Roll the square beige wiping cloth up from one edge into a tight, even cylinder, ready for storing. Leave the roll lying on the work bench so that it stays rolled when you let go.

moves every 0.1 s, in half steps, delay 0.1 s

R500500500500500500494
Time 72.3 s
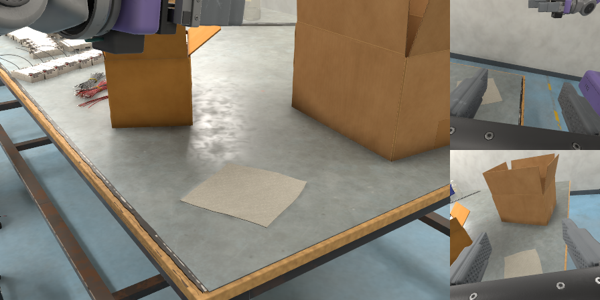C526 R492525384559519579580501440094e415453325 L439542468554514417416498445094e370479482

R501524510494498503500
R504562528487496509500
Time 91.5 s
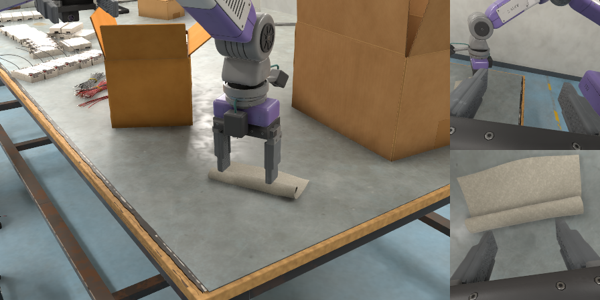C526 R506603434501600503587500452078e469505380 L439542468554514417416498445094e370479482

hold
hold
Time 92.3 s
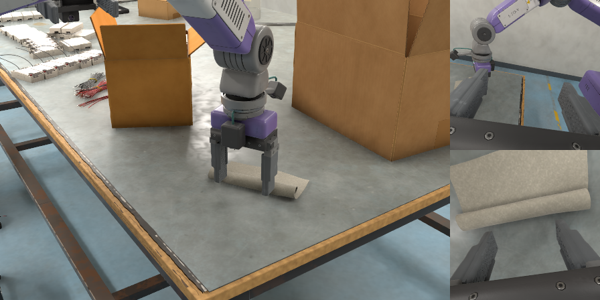C526 R505608433501600503587501452078e470507380 L439542468554514417416498445094e370479482

R504512506
R505504512
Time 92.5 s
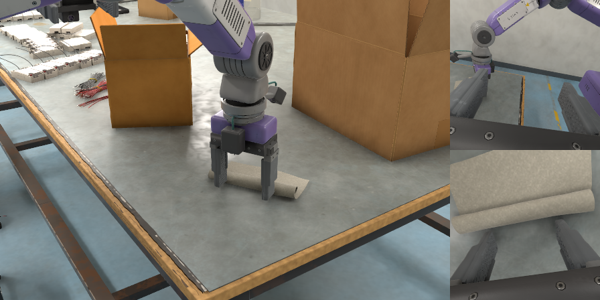C526 R505610433501600503587501452078e470508381 L439542468554514417416498445094e370479482

R505498516502500498500
R507496513
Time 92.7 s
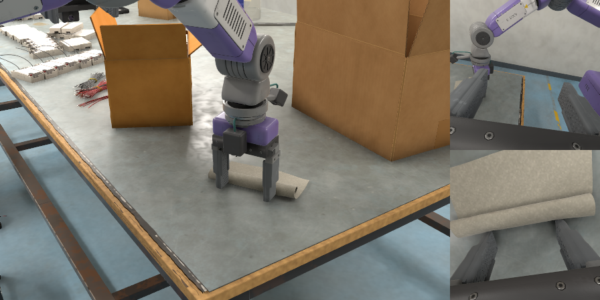C526 R506610434501600503587501451078e470510382 L439542468554514417416498445094e370479482

R507494513502500498500
R507494513504500500500
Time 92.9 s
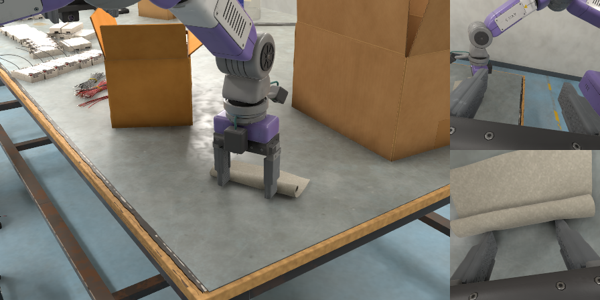C526 R507610436502600503587500451078e470510382 L439542468554514417416498445094e370479482

R507494513504500500500
R509496513502500498500
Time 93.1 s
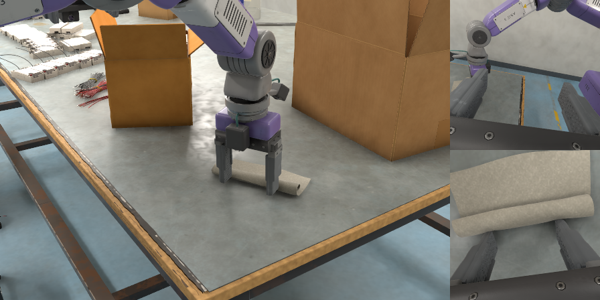C526 R508609437502600505587501451078e470511383 L439542468554514417416498445094e370479482

R507496515504500498500
R508498517504500498500
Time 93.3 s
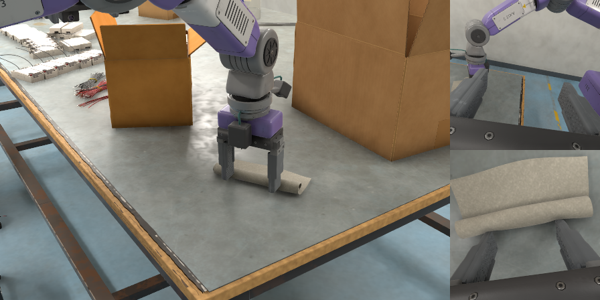C526 R509609439503600505587500451078e470511383 L439542468554514417416498445094e370479482

R512498519504500498500
R512500519504500498500
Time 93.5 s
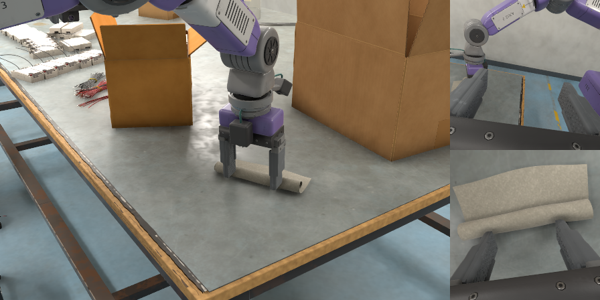C526 R510608440503600507587500451078e470512384 L439542468554514417416498445094e370479482

R510500519506500497500
R510500519506500497500
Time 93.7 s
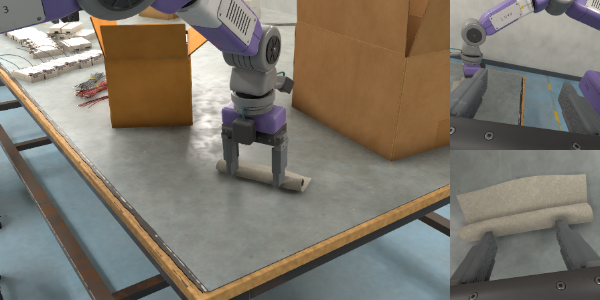C526 R511608442504600508587500451078e469513385 L439542468554514417416498445094e370479482

R511498517504500496500
R510500517504500498500
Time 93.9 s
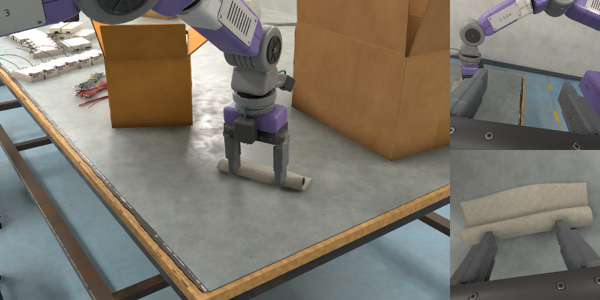C526 R512608445505599511587501451078e469515385 L439542468554514417416498445094e370479482

R505502512
R502504504
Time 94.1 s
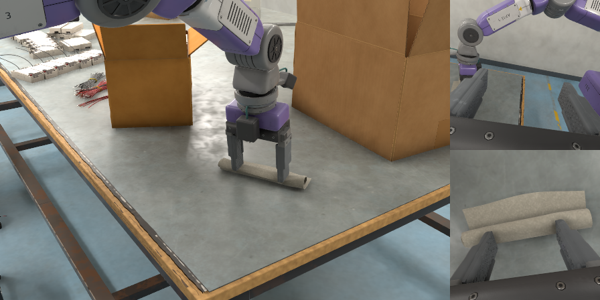C526 R513608446506599512587500451078e469516386 L439542468554514417416498445094e370479482

hold
hold
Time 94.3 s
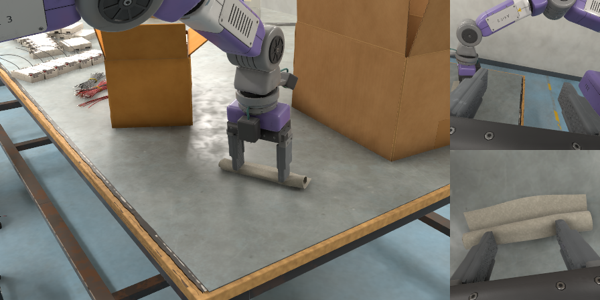C526 R513608447506599512587501451078e469517386 L439542468554514417416498445094e370479482

R500498500
R500494500
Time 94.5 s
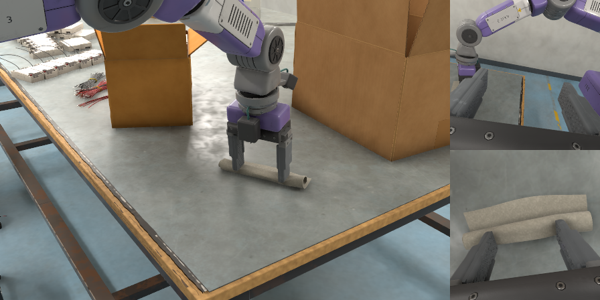C526 R513608447506599512587501451078e469517386 L439542468554514417416498445094e370479482

R500490500
R500488500
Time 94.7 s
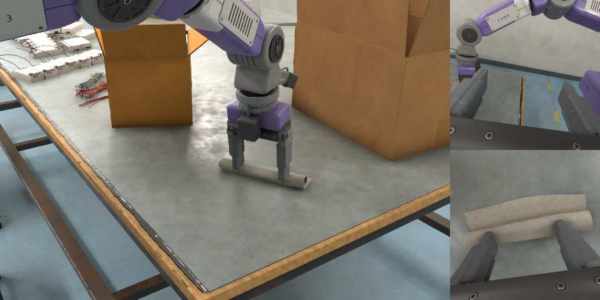C526 R513608447506599512587501451078e469516386 L439542468554514417416498445094e370479482

R500490500
R500490500
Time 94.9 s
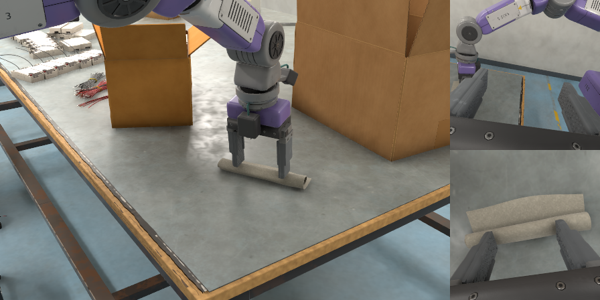C526 R513606447506599512587501451078e469515386 L439542468554514417416498445094e370479482

R498482498
R497476494502500498500
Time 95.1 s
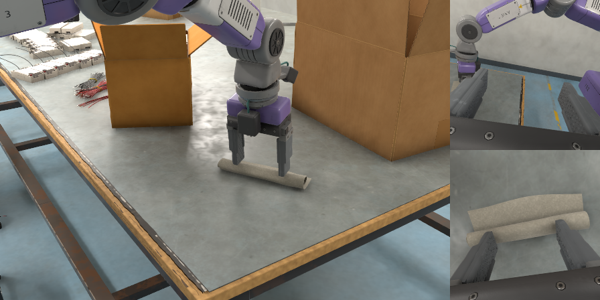C526 R513605447506599512587501451078e469515386 L439542468554514417416498445094e370479482

R497482488513500491500
R493492485527500486500
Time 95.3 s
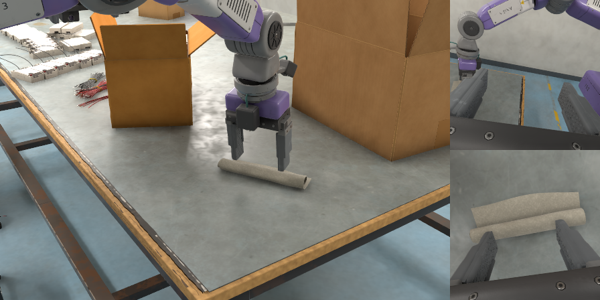C526 R513602446508599514587500451078e469512385 L439542468554514417416498445094e370479482

R490494483531500483500
R490494483533500483500
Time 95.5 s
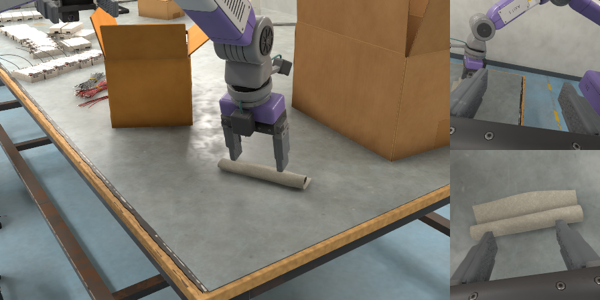C526 R512602444514596525587500451078e470505379 L439542468554514417416498445094e370479482

R490494483533500483500
R490492483531500483500
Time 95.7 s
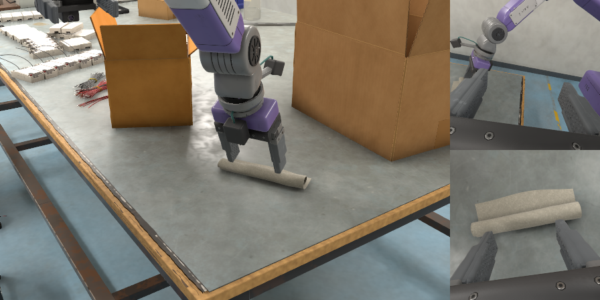C526 R511601442520591536587500451078e470500374 L439542468554514417416498445094e370479482

R493494493519500490500
hold
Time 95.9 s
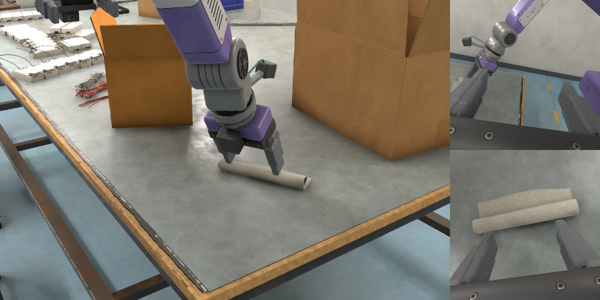C526 R510600441525585545587500451078e468495373 L439542468554514417416498445094e370479482

R500500500
R500500500
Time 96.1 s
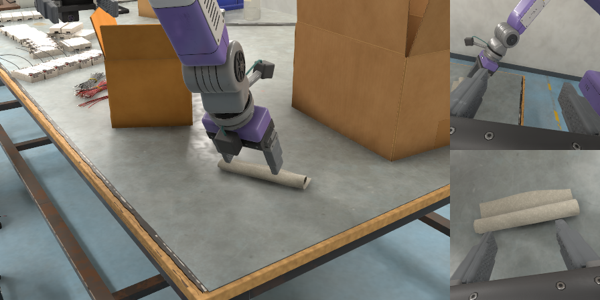C526 R510600441526585546587500451078e467494373 L439542468554514417416498445094e370479482

R500502500498500500500
R500506502488500505500
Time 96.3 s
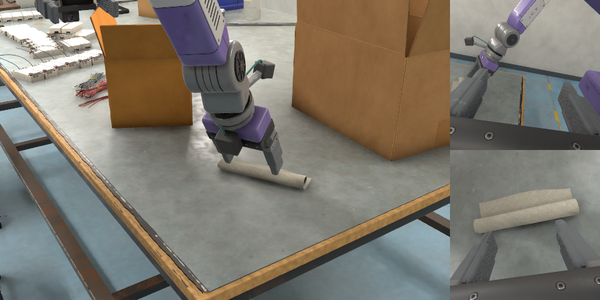C526 R510600441526585546587500451078e467494373 L439542468554514417416498445094e370479482

R500512502479500512500
R502514498475500514500e512532503
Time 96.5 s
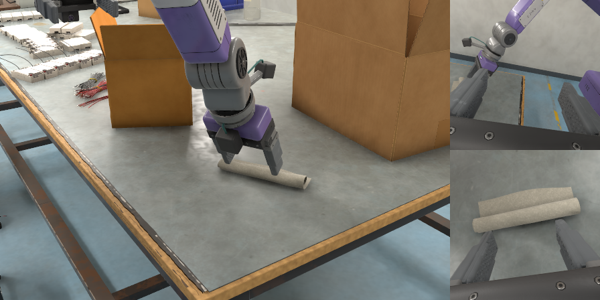C526 R510601441523588541587500451078e468495373 L439542468554514417416498445094e370479482

R500512498473500514500e508532517
R498510500473500514500e504532526
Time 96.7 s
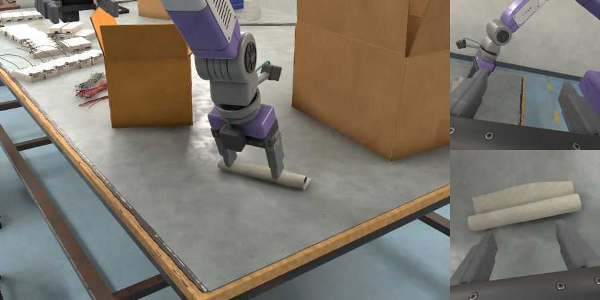C526 R510603440518593532587500451078e470498373 L439542468554514417416498445094e370479482

R500512500473500514500e503538534
R500512500473500516500e499542536
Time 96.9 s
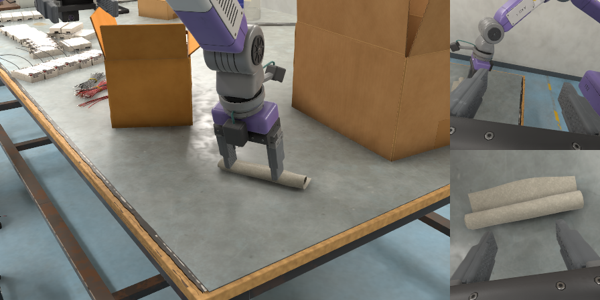C526 R510604440513597523587500451078e470502375 L439542468554514417416498445094e370479482

R498512500475500514500
R498514500485500507500
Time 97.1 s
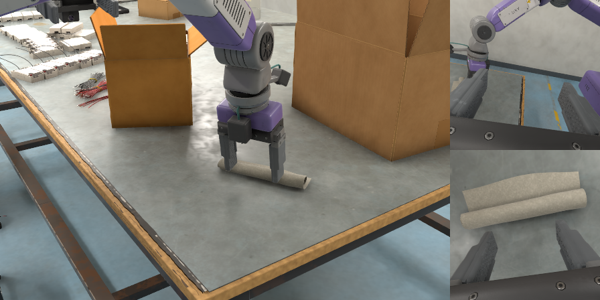C526 R510605441507599513587501451078e470506379 L439542468554514417416498445094e370479482

R498518500
R502520498500500500500
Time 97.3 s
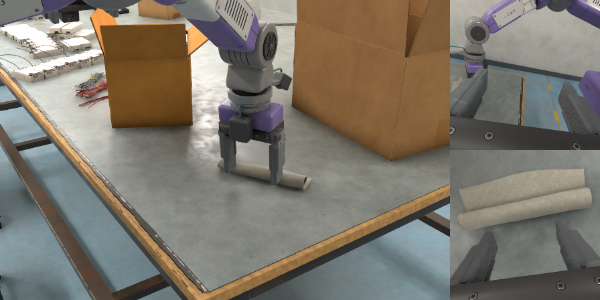C526 R509607441505600509587500451078e470510382 L439542468554514417416498445094e370479482

R502520500
R503512506
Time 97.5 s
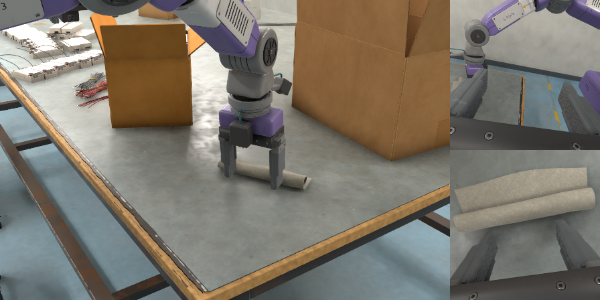C526 R510609440504600509587500451078e470512383 L439542468554514417416498445094e370479482

R507502509
R507498511
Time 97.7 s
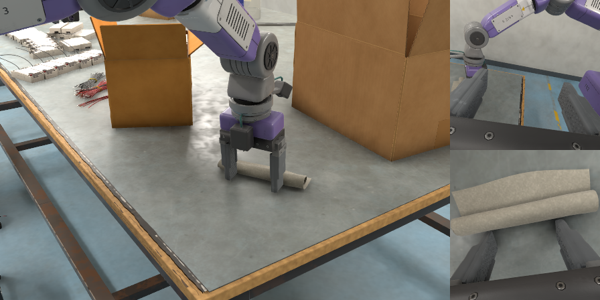C526 R510610441505600509587500451078e470513383 L439542468554514417416498445094e370479482

R507498513502500498500
R507496515504500498500
